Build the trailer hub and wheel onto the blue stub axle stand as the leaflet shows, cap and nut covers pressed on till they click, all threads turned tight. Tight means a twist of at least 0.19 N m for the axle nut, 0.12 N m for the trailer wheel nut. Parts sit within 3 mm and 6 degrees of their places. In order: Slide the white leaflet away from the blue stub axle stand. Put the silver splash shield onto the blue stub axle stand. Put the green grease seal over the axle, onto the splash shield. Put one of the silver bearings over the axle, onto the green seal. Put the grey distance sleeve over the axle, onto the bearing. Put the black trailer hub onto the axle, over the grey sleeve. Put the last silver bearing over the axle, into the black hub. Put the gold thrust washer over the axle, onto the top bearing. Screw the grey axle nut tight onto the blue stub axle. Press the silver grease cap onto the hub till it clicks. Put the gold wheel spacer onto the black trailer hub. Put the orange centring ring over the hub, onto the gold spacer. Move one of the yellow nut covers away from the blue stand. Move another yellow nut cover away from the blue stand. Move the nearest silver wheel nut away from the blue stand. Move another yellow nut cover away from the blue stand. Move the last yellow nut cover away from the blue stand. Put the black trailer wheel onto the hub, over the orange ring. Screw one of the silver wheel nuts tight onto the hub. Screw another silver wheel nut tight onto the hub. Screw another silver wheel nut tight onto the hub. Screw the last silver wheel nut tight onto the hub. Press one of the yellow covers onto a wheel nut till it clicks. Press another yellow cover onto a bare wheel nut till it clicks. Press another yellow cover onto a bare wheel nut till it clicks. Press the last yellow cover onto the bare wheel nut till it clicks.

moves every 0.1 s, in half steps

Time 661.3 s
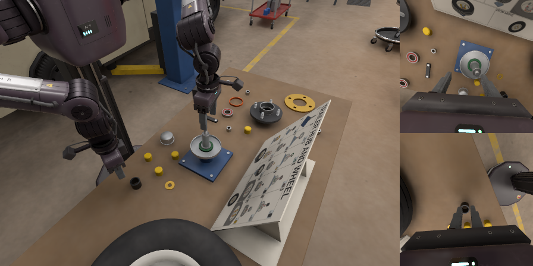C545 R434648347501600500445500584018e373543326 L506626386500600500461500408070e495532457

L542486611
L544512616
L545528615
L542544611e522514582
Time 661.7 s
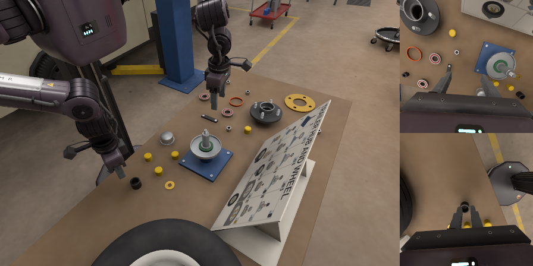C545 R435648348501600500445500584018e373543326 L515627410500600500461500408070e504531479

L540556606502500501503e515518573
L536566600e512530565
L535576593500500500500e509536557
L530584579
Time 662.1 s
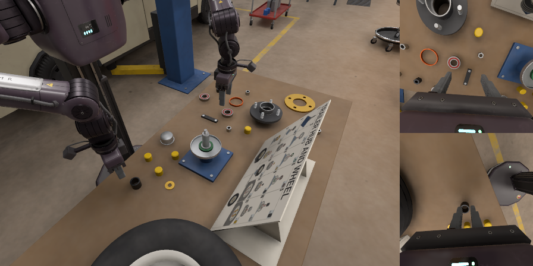C545 R434648348501600500445500584018e373543326 L524642432500600500460500408073e506536495

L523584561e506554531
L513570539
L505548518
L500522504
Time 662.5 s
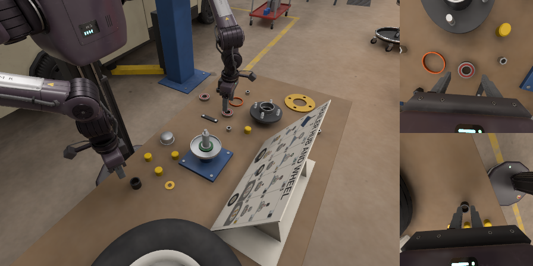C545 R435648348500600500445500584018e373543326 L528657441500600500461500408073e507545499

hold
L497498501
hold
hold
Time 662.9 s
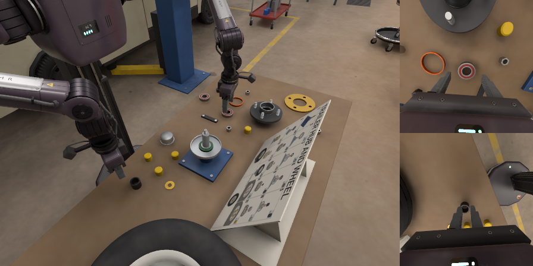C545 R434648348501600500445500584018e373543326 L527658441500600500461500408073e507546499

hold
L498498499
hold
L498498499
hold
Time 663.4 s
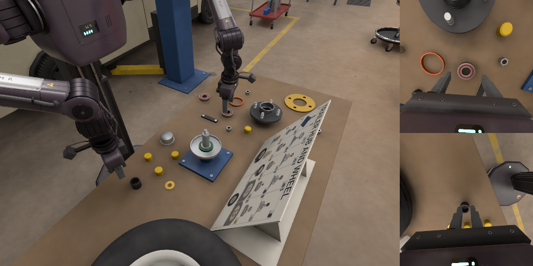C545 R434648348500600500445500584018e373543326 L527658440500600500461500408073e507546499

hold
hold
L497516503
L497532503
L498538504
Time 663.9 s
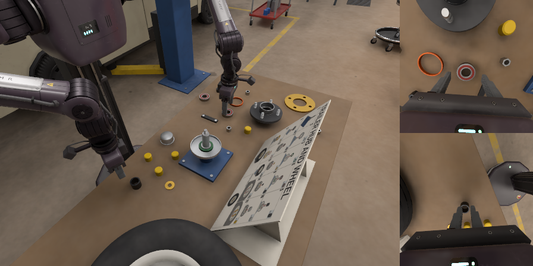C545 R434648348501600500445500584018e373543326 L527661441500600500461500408073e507548498

L499536502
L497530501
L499522502
L499512502
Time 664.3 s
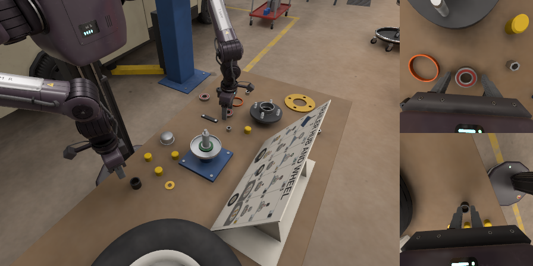C545 R434648348500600500445500584018e373543326 L527668441500600500461500408073e507552496

hold
hold
L499498502500500500466
hold
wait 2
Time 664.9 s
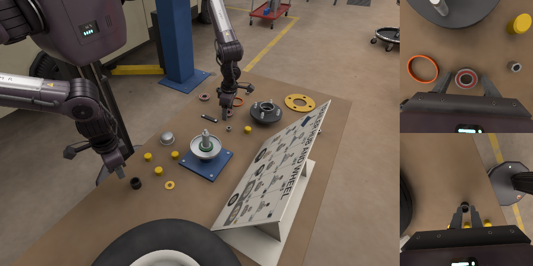C545 R434648348501600500445500584018e373543326 L527669441500600500461500408063e507552495

hold
hold
hold
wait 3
L497472501
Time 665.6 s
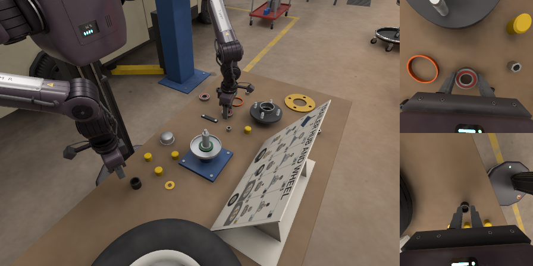C545 R434648348500600500445500584018e373543326 L527669441500600500461500408051e507552495

L496444500
L494414489
L488396477
L481394454e497450481
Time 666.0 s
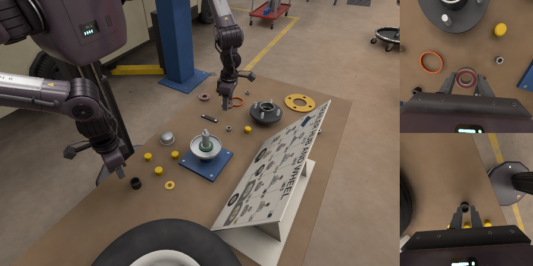C545 R434648348500600500445500584018e373543326 L526652438500600500461500408051e507544499

L471404437e497454459
L465418421e495462443
L463430411
L460442403
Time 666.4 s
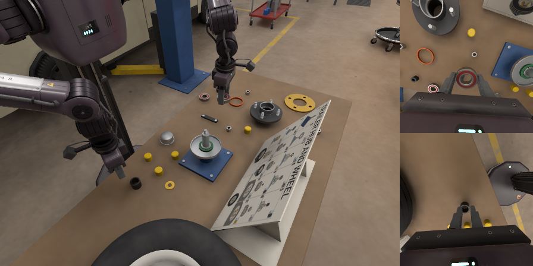C545 R434648348500600500445500584018e373543326 L521636424500600500461500408051e506535488

L457450400
L456458399
L456466397e466488401
L455476394e452482393
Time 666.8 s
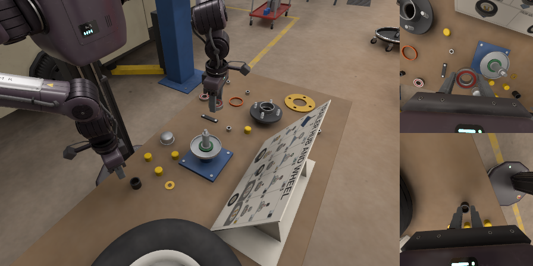C545 R434648348500600500445500584018e373543326 L511625399499600501461500408051e501532468

L456484397e443490393
L462496413498500499500e448510411
L473508433
L485520465
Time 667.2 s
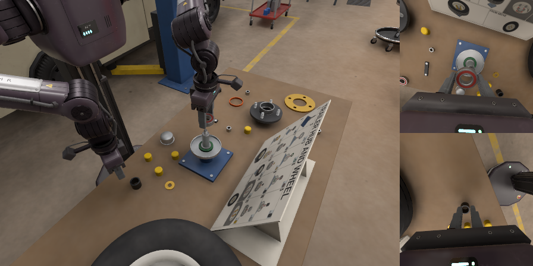C545 R434648347501600500445500584018e373543326 L503624378500600501461501408051e490533449

L493526490
L498518504
L500506504
hold
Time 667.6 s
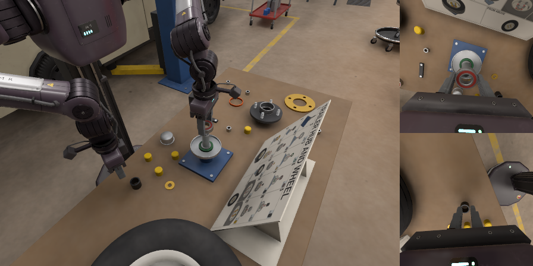C545 R435648348500600500445500584018e373543326 L502628377500600500461500408051e489536447

hold
hold
hold
hold
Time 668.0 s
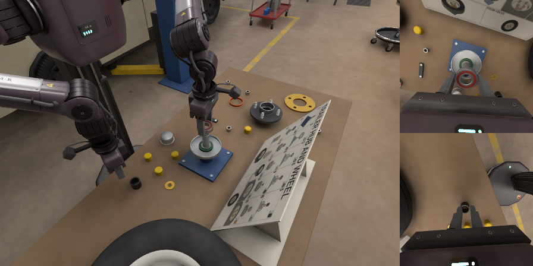C545 R434648347501600500445500584018e373543326 L502628377500600500461500408051e489536447

L499498506
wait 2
L498496504
hold
L498502504
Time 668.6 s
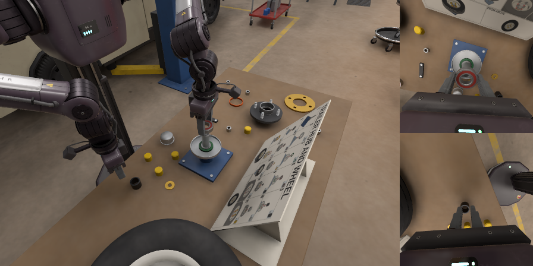C545 R434648348501600500445500584018e373543326 L502628377500600500461500408051e489535447

L500510504
L500516504
L498520504
L498522504
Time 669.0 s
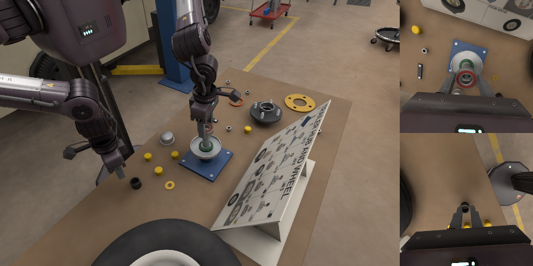C545 R434648348501600500445500584018e373543326 L502631377500600500461500408051e489538447

L498520504
L498520504
L498528504
L498534504
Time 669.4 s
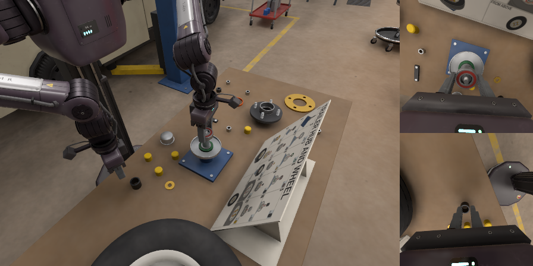C545 R434648348501600500445500584018e373543326 L502638377500600500461500408051e489541446

L498534504
L498534504
L498536504
L498528504
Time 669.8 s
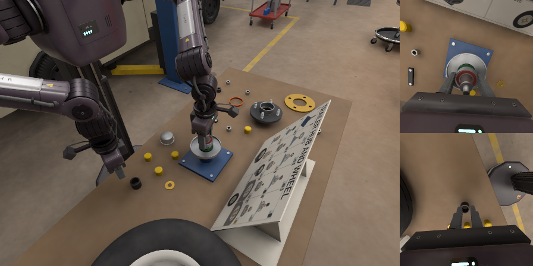C545 R434648348501600500445500584018e373543326 L502646377500600500461500408051e488546444

L498514504
L500504504
hold
hold
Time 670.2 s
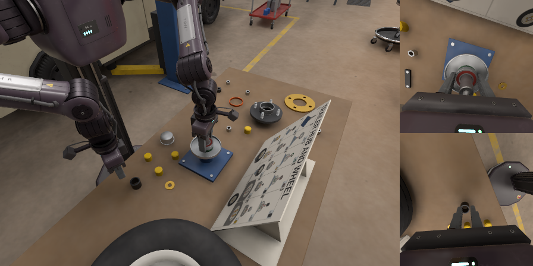C545 R434648348501600500445500584018e373543326 L502648377500600500461500408051e488548444

hold
L498498504500500500513
hold
hold
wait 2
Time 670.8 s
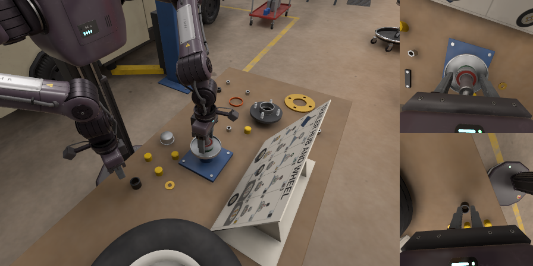C545 R434648348501600500445500584018e373543326 L502648377500600500461500408064e488548444

hold
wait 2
R518510508500500500535 L498472504
R536522512 L499444506
R536528512 L504418511
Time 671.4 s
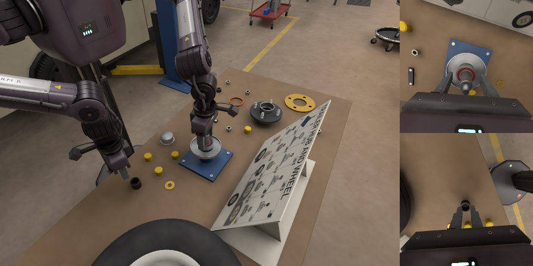C545 R437650348500600500445500584018e378544326 L502644377500600500461500408064e489544445

R525526509 L506406520
R511516505 L513410539
L521430560
L535458584e536466571
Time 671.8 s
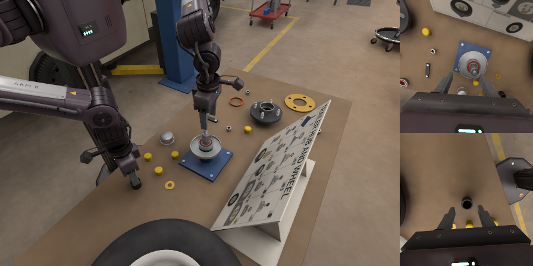C545 R442655349500600500445500584053e383546326 L505624384500600500461500408064e494532455

L544482601e537474583
L549504610
L549522610
L546536606
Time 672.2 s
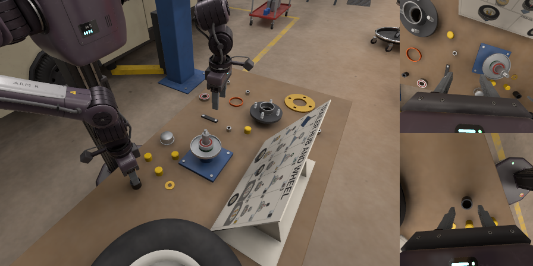C545 R442654350501600500445500584053e383546326 L516625407500600500461500408064e502529476

L544542603
L543550600
L542556596
L538562587
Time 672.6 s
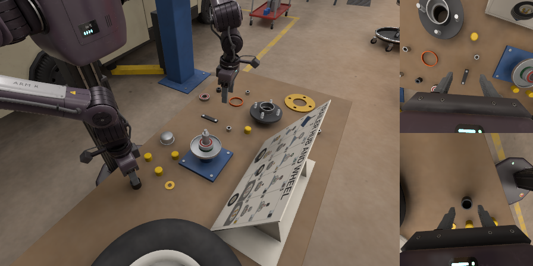C545 R442654349501600500445500584053e382546326 L526636428500600500460500408064e506534493

L533560574
R499498502 L523550552e504534526
L511536529
L503520512
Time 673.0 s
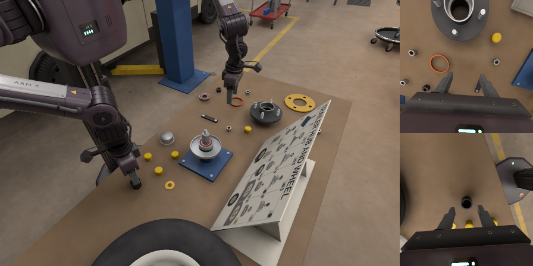C545 R442654350500600500445500584053e382546326 L531647440499600500460500408064e507540500

hold
hold
hold
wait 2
L498498499
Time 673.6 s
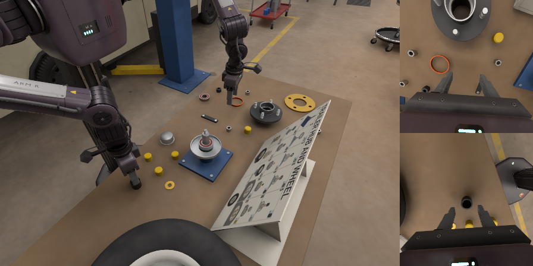C545 R442654350500600500445500584053e382546326 L531648440500600500461500408064e507541500

hold
hold
L497498501
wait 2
R497518501
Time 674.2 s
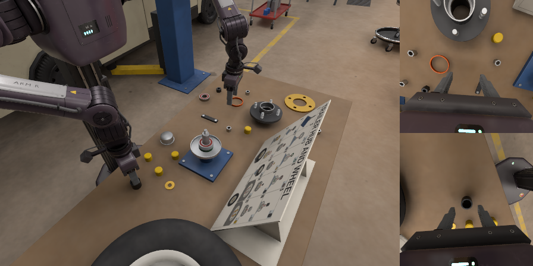C545 R442654350500600500445500584053e382546326 L531648440500600500461500408064e507541500

R497536503
R497542503
R499538502
R497534501
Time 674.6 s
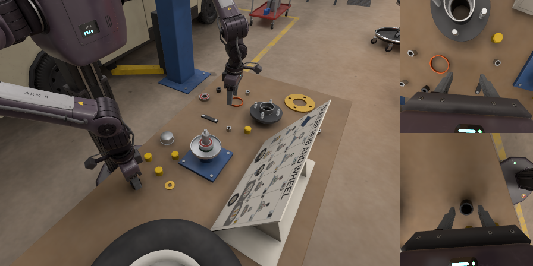C545 R442663350500600500445500584053e385550327 L531648440500600500461500408064e507541500

R497528501 L497498501
R497516501
hold
hold
